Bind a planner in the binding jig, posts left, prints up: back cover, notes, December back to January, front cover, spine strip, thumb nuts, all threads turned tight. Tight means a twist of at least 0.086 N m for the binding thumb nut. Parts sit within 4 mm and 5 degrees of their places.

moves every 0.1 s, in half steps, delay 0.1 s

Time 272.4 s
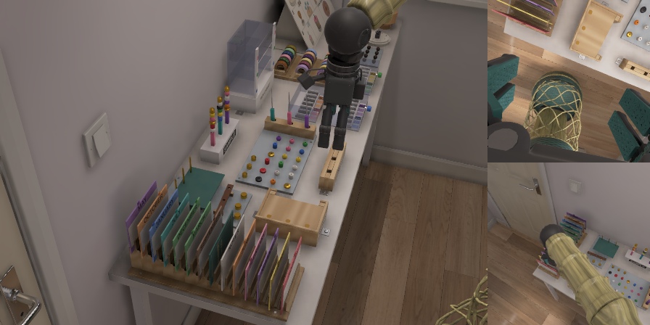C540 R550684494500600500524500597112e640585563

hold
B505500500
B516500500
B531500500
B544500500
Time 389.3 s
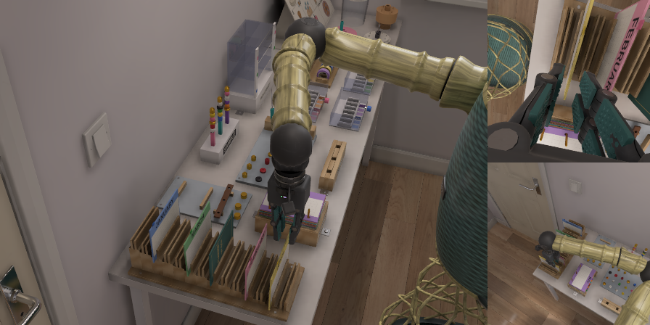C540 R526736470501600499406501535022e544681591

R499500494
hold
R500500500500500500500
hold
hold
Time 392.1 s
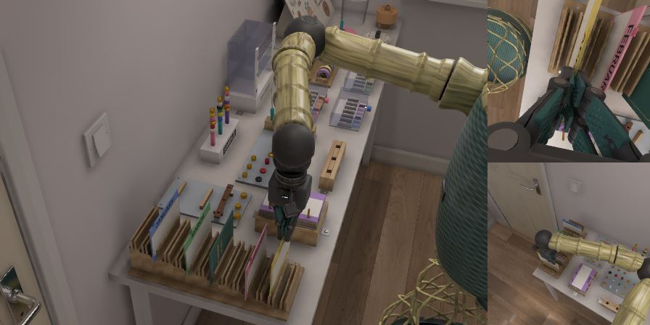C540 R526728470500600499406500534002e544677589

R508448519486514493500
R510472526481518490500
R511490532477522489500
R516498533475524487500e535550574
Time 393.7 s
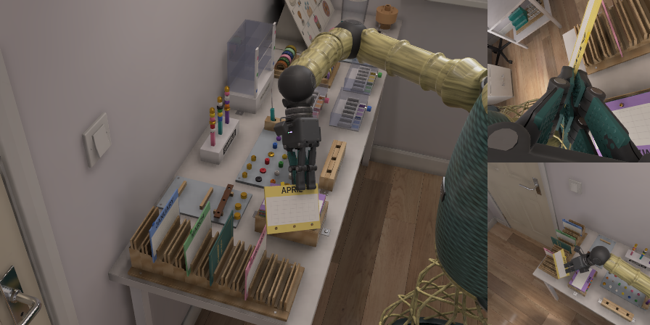C540 R538724499505571430454564562002e588710644

R514518538473524488500
R514518536473524488500
R512520536475526487500
R514524536475526487500e594534537
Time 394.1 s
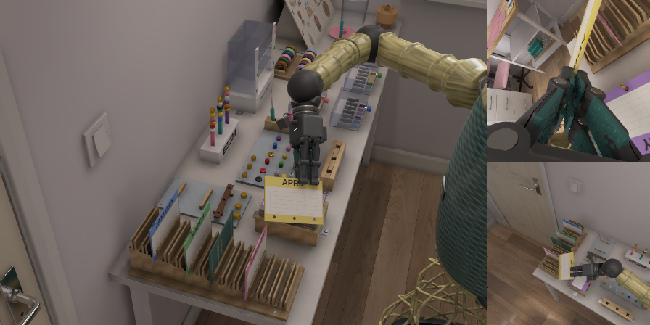C540 R541728507497556417472579555002e608717654

R514524538473524488500e597536532
R514524538473524488500e596528528
R512524536475524487500e592518525
R514526536475524487500e591514521
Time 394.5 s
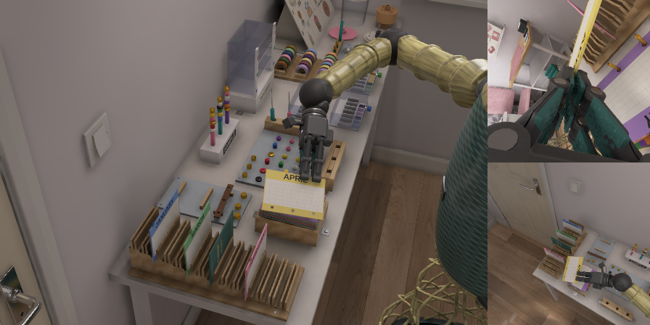C540 R544734515485540409489590541002e629723660

R512524536475526489500e590512517
R512522534475524489500
R510520528479520490500
R507516523484516493500
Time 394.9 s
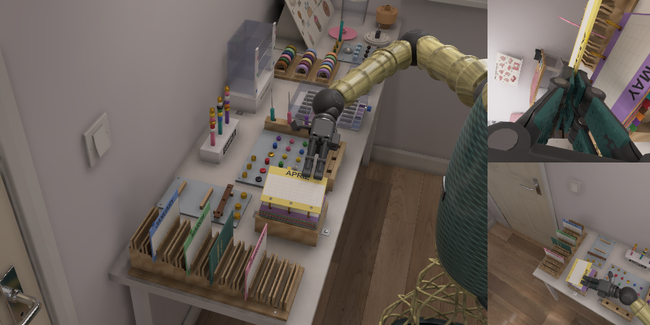C540 R547739523472525407503597525002e646725663

R505510515489510494500
R504506509493506497500
R500502502498502498500
hold
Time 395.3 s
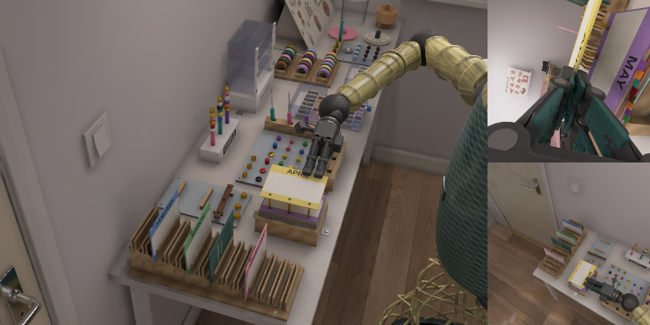C540 R547740525467521408507598520002e651726663

R500500498
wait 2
R500506500
R500510500
R502514500
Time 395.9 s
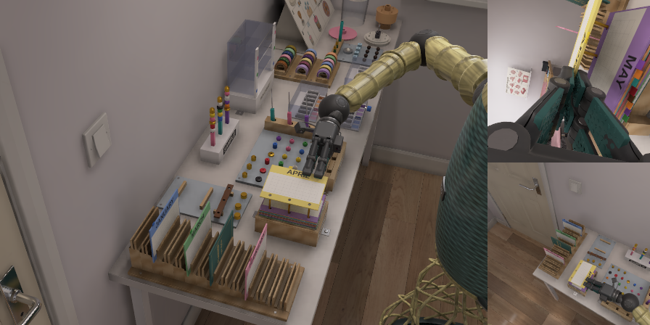C540 R547741525468521408507598520002e652726663

R502518500
R500520498
R500520498
R500524500
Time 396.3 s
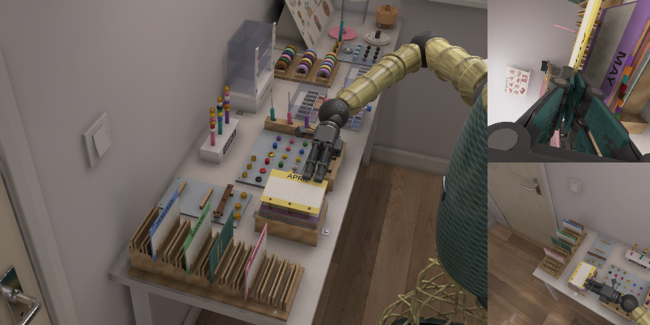C540 R548745525468521408507598520002e652728663

R500526500
R500520498e503518495
R500512498e503512497
hold
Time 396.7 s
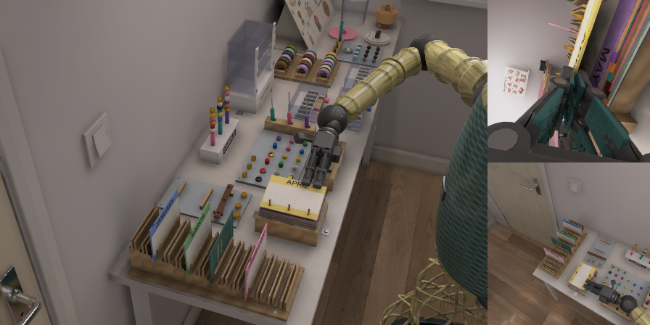C540 R547750525468521408507598520002e652731662

hold
hold
R500500500500500500510
R500500500500500500504
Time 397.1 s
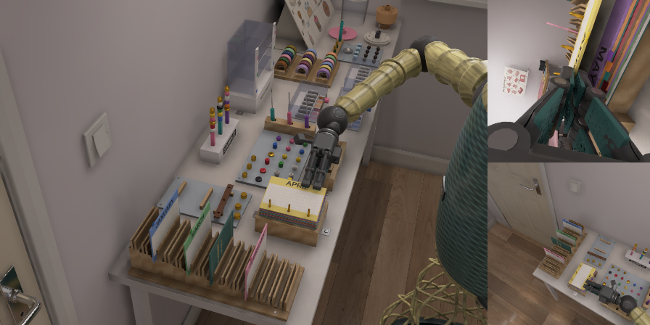C540 R547750525468521408507598520003e652730662

R503500503
R505500511
R509500521
R511502530
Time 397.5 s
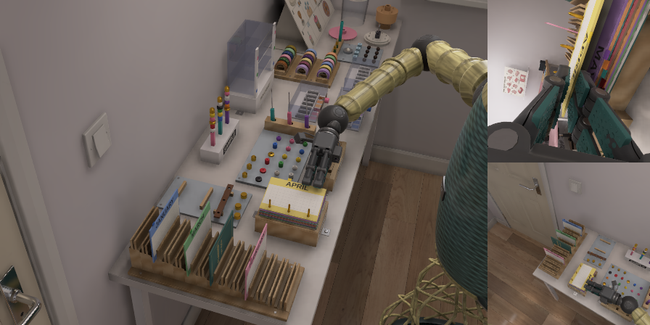C540 R549750528468521408507598520010e655729663

R511492532502498502500
R510476526509492504500
R505456513516484507500
R496444501521478510500e468482505
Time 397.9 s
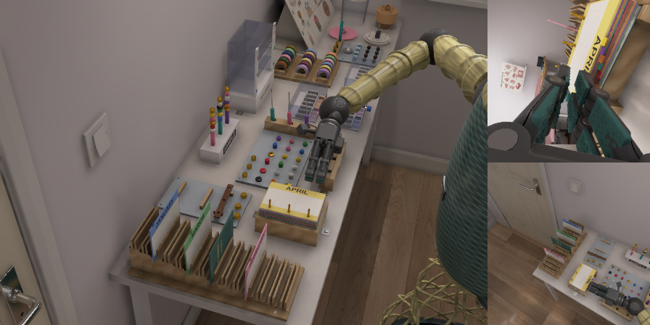C540 R551745534472526407503597526010e658723664

R483444487523476513512e438494497
R466454475525476513500e410506491
R451466464525476511500e385516480
R439476454525476511500e366518470
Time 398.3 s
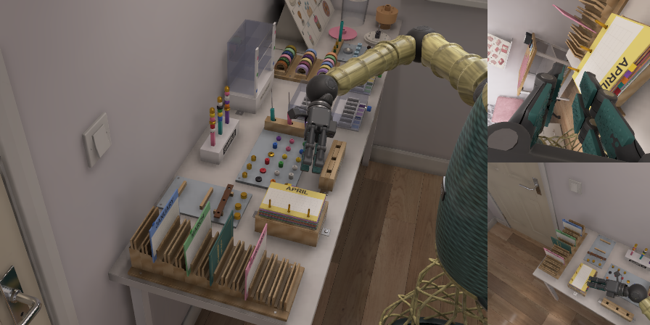C540 R544735529486541410488590542022e640724662

R432482450525476513500e358510462
R429482448525476513500e359500453
R432482450525476513500e366490450
R434484451525476513500e371480444
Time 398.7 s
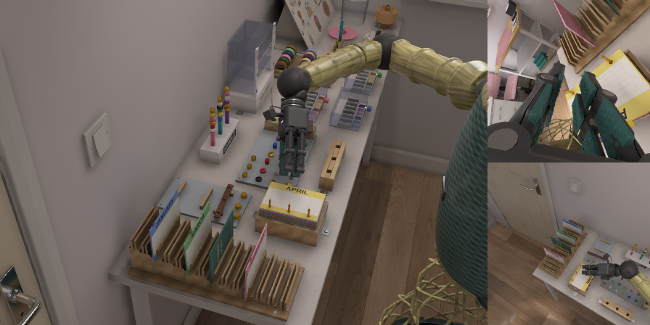C540 R529732519498556417471579554022e610724653

R434486453525476513500e378474441
R437486457525476513500e388470439
R441488458525478513500e398464438
R444490461525478513500e409460440
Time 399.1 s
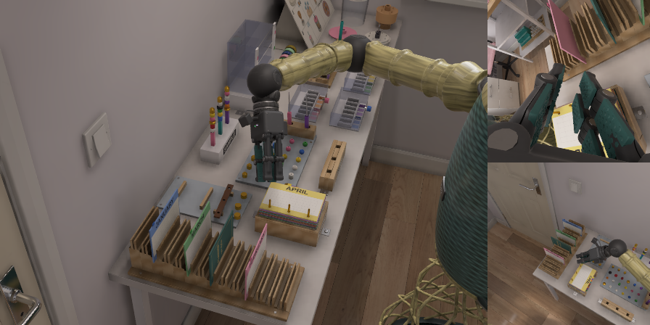C540 R515729509506571430454565561022e586718640

R447490463525476513500e415456439
R450494466525476513500e423460437
R454496467525476513500e429462436
R457496471526478515500e435458437
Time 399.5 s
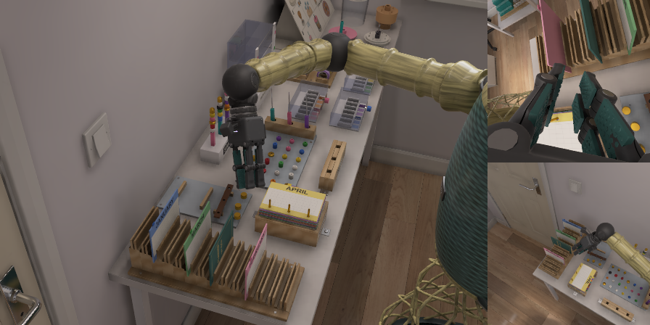C540 R504727502511583446438548562022e568710627

R459496470526478515500
R461498472525476513500
R461500474525476513500
R462500476525476513500e452460441
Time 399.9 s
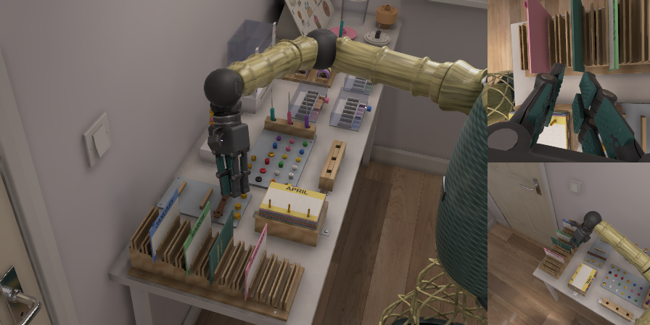C540 R495727496511593464423531556022e556700613

R462498476525476513500e456460438
R461498474525476513500e459462433
R461498474526478515500
R461496474523478513500
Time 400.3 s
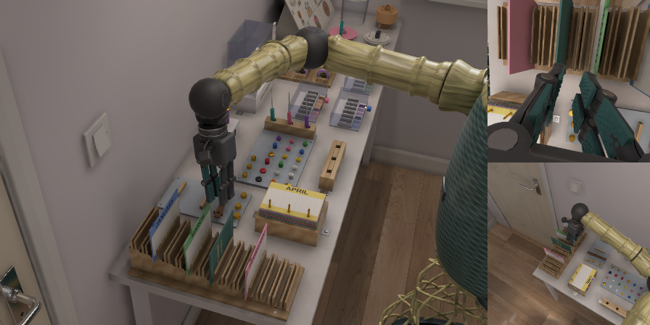C540 R487727491506598484412513546022e548692600

R469498478521480512500
R473500481519484510500
R480500486514488507500
R486498491507492505500e491494479
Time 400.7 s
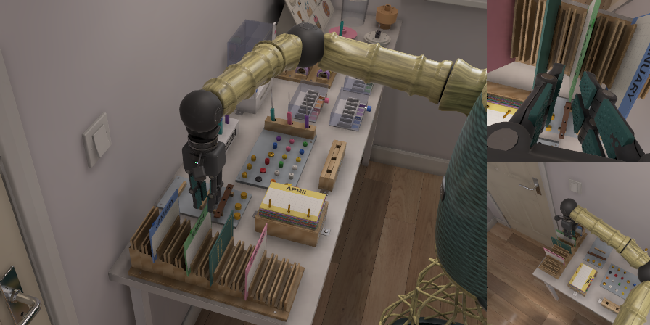C540 R481726487501600498406502535022e543685589

R493500495505496503500
hold
hold
hold
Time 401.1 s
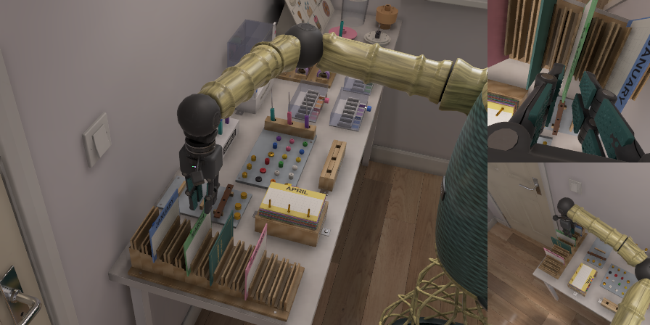C540 R480727486500600500406500534022e542685588

R500512500498498500494
R500528500496498501500
R500540502496500501500e502532510
R500542500496500501500
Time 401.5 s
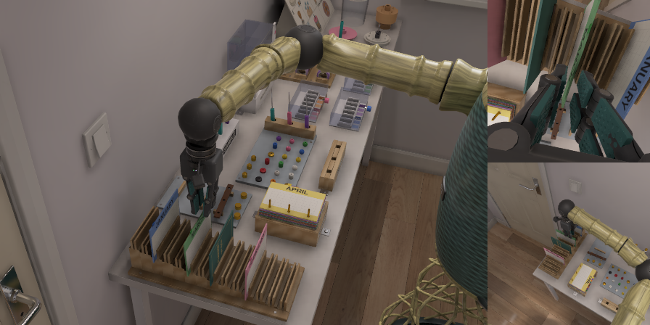C540 R480732486500600498406500533016e543688589

R500534500
R502520500
hold
R500502500
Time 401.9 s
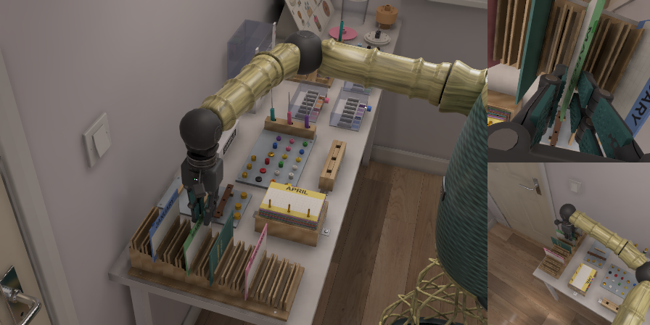C540 R480737486499600497405500533016e543691590

R498500500500500500484
hold
hold
hold
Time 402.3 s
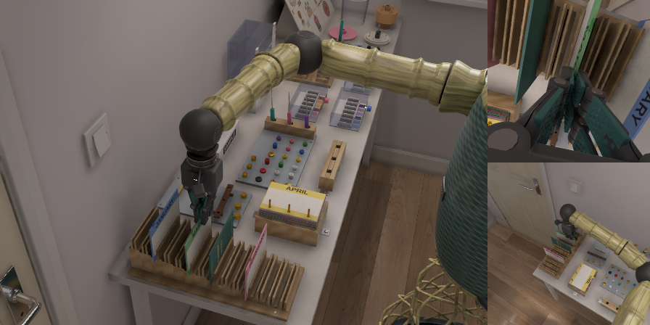C540 R480737486499600497406500533002e543691590

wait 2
R502484500
R502466500e500486498
R500438500e499472494
R500418502e501460496
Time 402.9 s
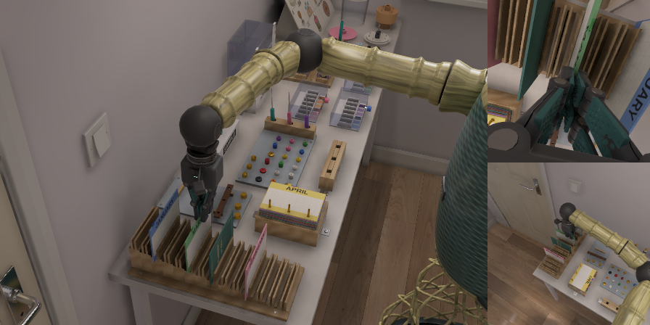C540 R480732486499600497406500533002e543688590

R502402502e503450497
R505402503500502498500e508432498
R510418506495506497500e514428509
R517440511490510494500e520452524
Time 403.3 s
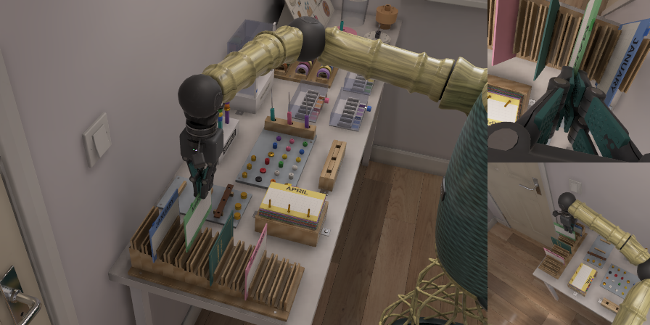C540 R481712487500600497406501534002e545674590

R529468518484514491500e519494539
R538492522479518490500e523526556
R542506523475522489500e526538564
R544512523474524485500e532548569
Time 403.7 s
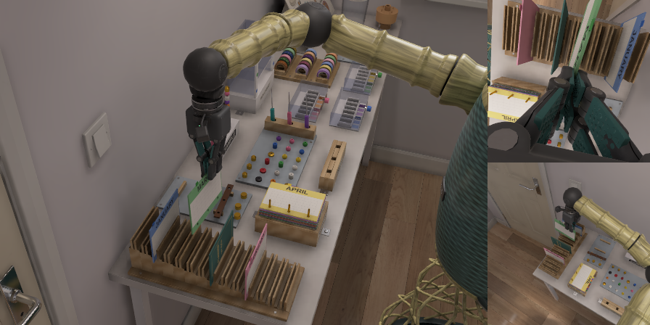C540 R487706491504599484411511544002e550676601

R544512525474526485500e536550570
R544514525474526485500e540552571
R546512525474524485500
R546514525474524485500
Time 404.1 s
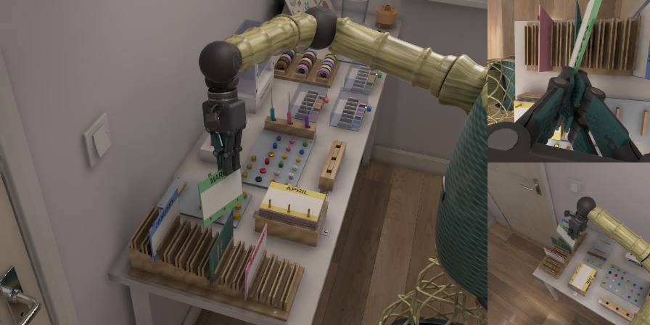C540 R497709496509593464422529556002e558686615

R544516523475524487500
R544516525475524487500e553554566
R544516525475524487500
R544520525475524487500
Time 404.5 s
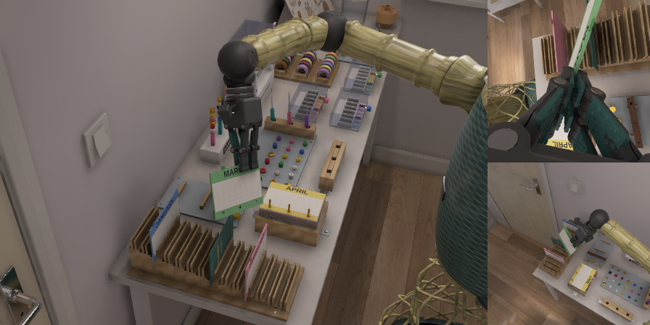C540 R507712501509584446436546562002e570697630

R544520523474524485500
R546522525472524486500e572554556
R544524525473524488500e580556558
R544528525475524487500e581548554
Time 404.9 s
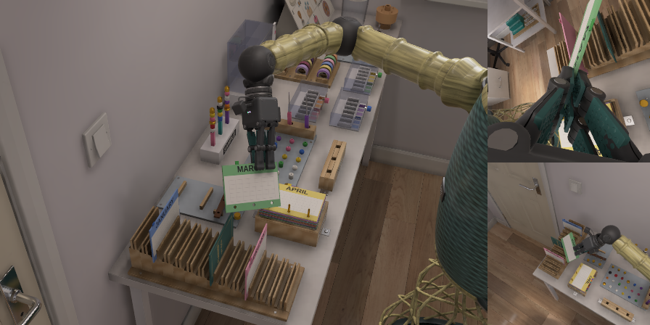C540 R516717507505571430453564561002e586707642

R544528525475524487500e585546549
R544528525475524487500e588542546
R542530525475524487500e591540543
R542534525475524487500e595536540
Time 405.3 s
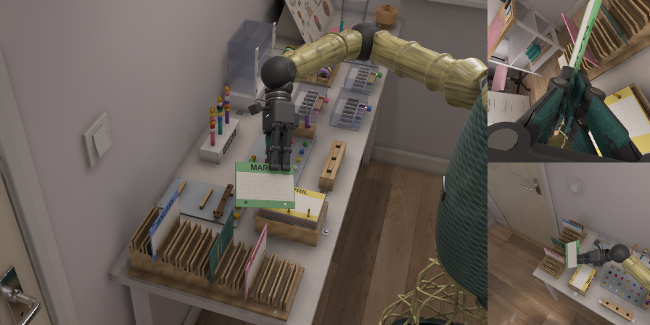C540 R526723512496556418471578555002e605716652

R542534523475524487500e596532536
R544534523475524487500e597528532
R544534525475524487500e601524529
R544534525475524487500
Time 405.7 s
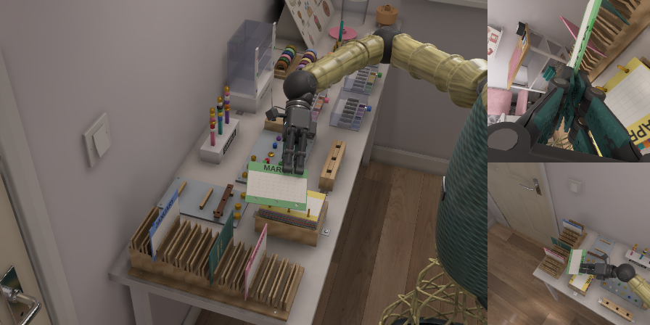C540 R535730518485541410488590543002e626722660

R542534525475522489500
R540532524477522489500
R533526519481518490500
R526522515486514493500
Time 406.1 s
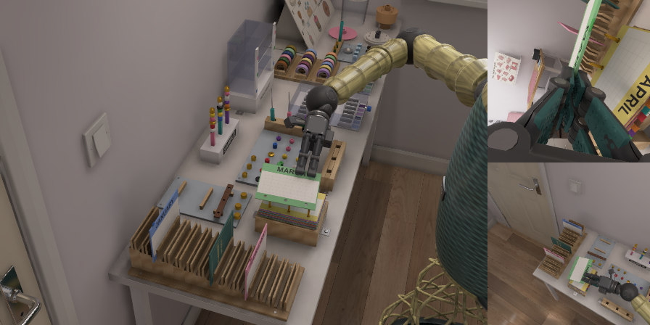C540 R544737523472526408502596527002e645724663

R516514509489510494500
R510508506493506497500
R504504501498502498500
hold
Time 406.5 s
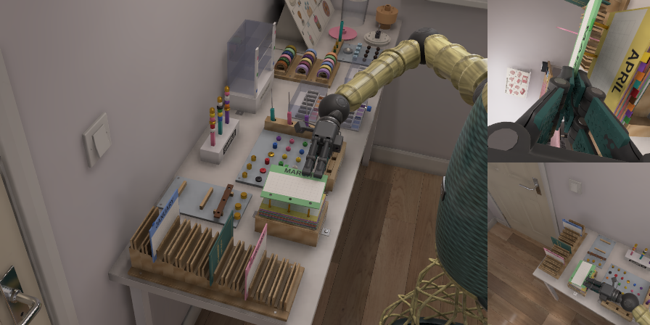C540 R547740525467521408507598520002e651724664

hold
hold
R502504498
R501510496500502500500
R499514496500504502500
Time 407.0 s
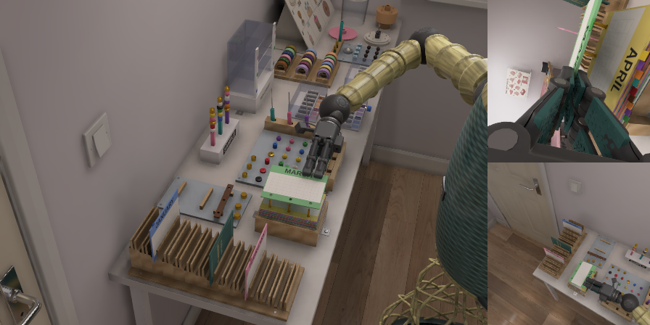C540 R547741525467521408507598520002e651724664

R499516496
R500518498
R500518498
R500522498e503518497
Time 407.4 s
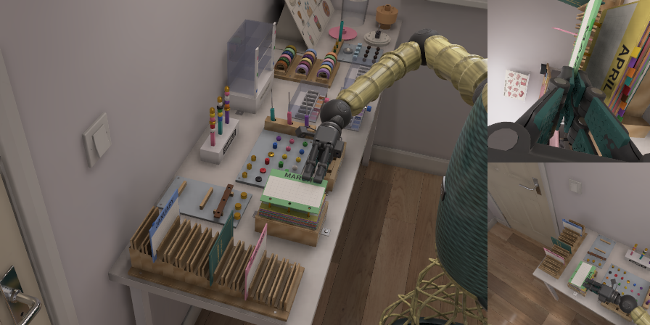C540 R547745525465521409507598520002e651726663

R500524498
R500520498
R500512498
R500506498
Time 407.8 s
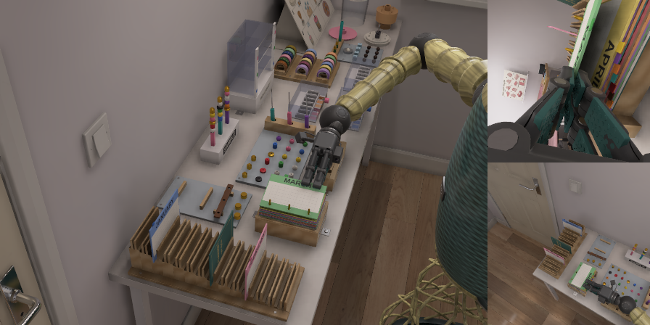C540 R547749525465521409506598520002e652729663

hold
hold
hold
R500500498500500500510
R500500498500500500504
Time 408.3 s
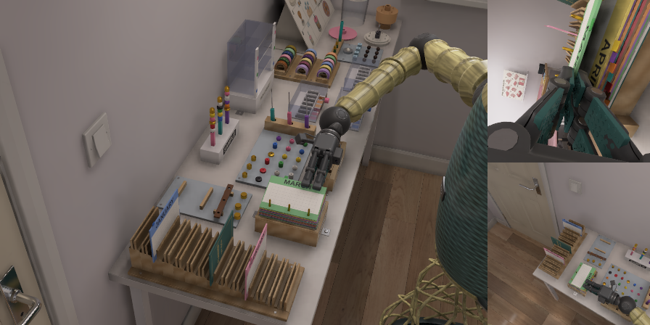C540 R547750524465521409506598520002e652729663

R503500503
R505500511
R509500523
R511500532
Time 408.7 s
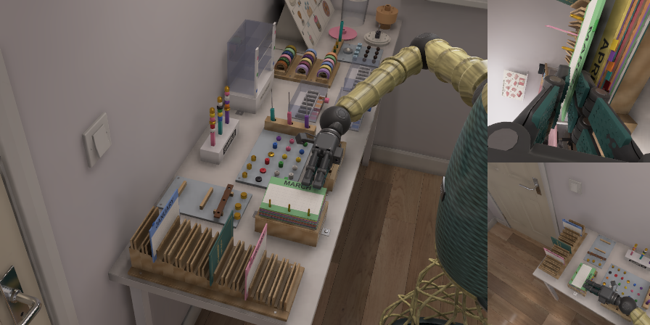C540 R548750526465521409506598520010e655728663

R512492534502496502500
R510476526509490504500
R505458511516486507500
R500442498521480510500e470478503
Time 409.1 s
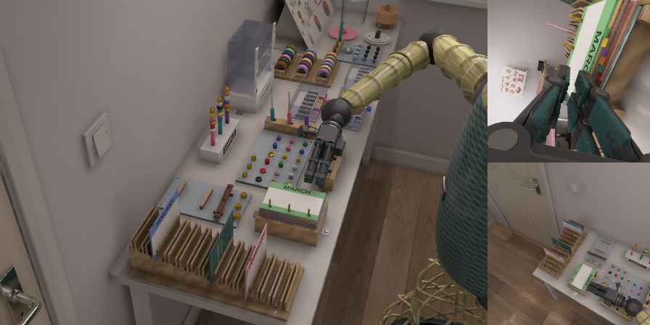C540 R550746533469524408504597524010e658722665

R492444483525476511512e444492498
R483458469527474510500
R474472455525474511500
R467484444525476513500
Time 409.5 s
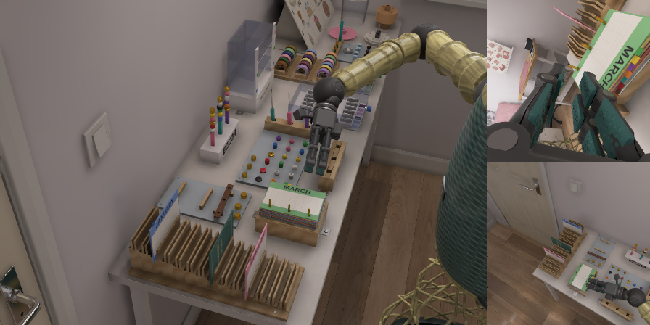C540 R548736528482539410490591541022e642721663

R462488441525476513500e374512468
R464488438525476511500e373508461
R464490440525476511500e373496454
R465490442525476513500e379486451
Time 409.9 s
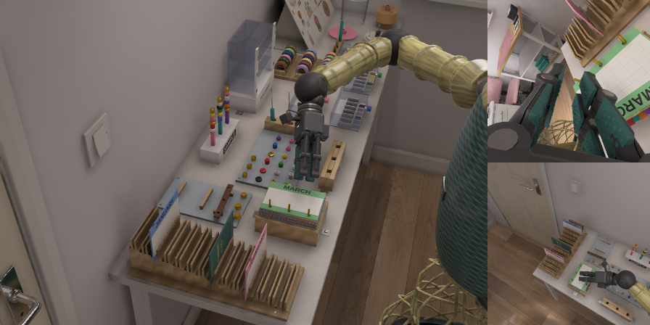C540 R540733516494554416474580554022e614722655

R465492444525476513500e384480448
R468492446525476513500e389472445
R470496449525476513500e397470441
R471496453525476513500e405470439
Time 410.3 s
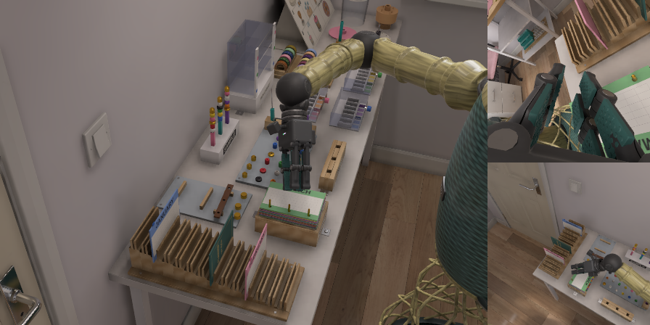C540 R533732504503569428457566561022e591717644

R472496455527476512500e411464442
R474498459527476510500e417460438
R477498460525476511500e425458441
R475500462525476513500e432458441
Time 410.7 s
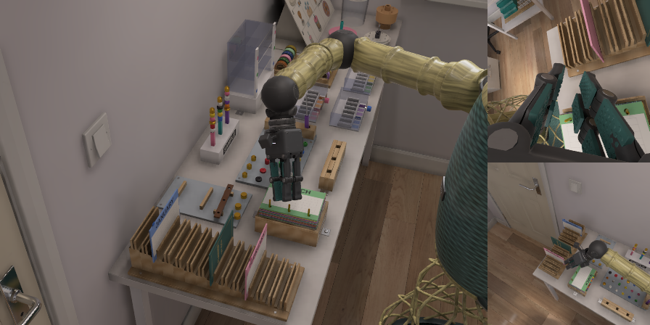C540 R527731495509582444440550563022e573709631

R478502466525476513500e438460440
R479502468525476513500e441460437
R481502467525476513500e445460438
R479502468525476513500e449458437
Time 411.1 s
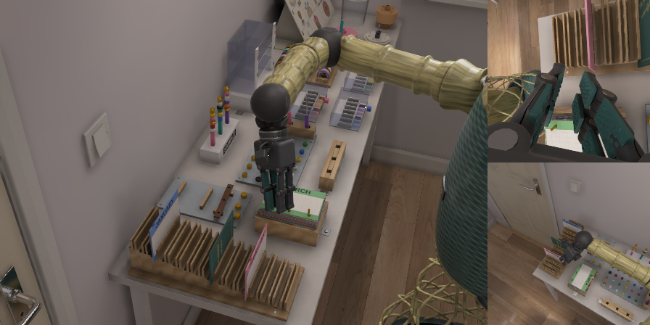C540 R522732488510592462425532558022e560701618

R479500468525476513500e451454435
R481502467525476513500e454458430
R481504469525476513500
R479498470525478513500
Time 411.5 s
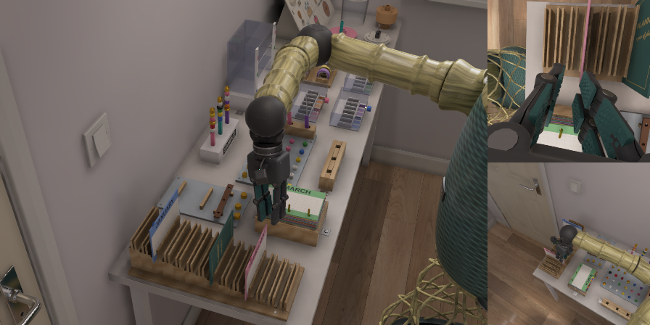C540 R517732481507598481413515548022e550692603

R484502473523480509500
R485500477518482508500e477474452
R488502484512488508500
R494502489507492505500
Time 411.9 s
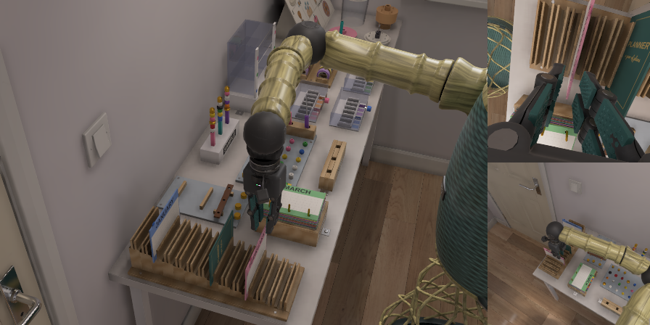C540 R514733475501600497407502536022e544686592

R497498495505496503500
hold
hold
hold
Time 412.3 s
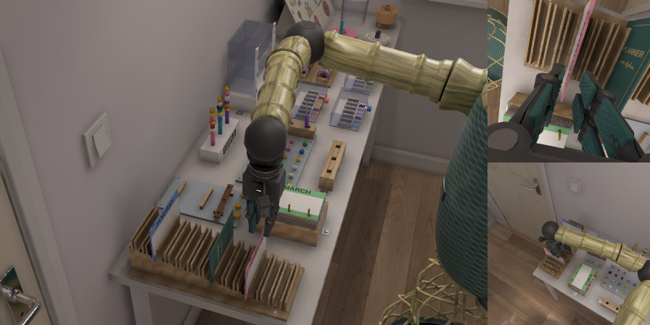C540 R513733474500600500406500533022e544684591

R500514500500500500494
R500528500e498522500
R500538500
R500542500500502500500
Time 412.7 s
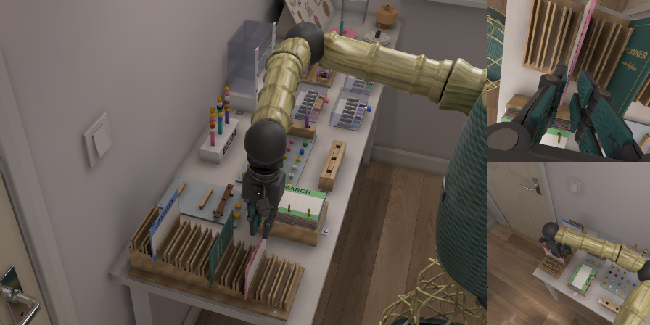C540 R513736474500600500406500533016e543687591

R502532500
R502518498
hold
R500502500
